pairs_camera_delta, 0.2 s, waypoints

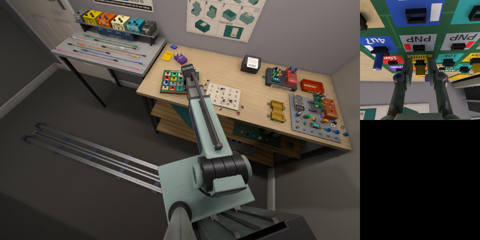R 58 -317 1025, 5 -10 99, -100 -7 4, 27. Base. Camera 790, 0 -49 -87

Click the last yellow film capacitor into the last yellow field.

position x=+2 y=-20 z=-2 | base forward=+0 left=+0 turn_left=+0.0
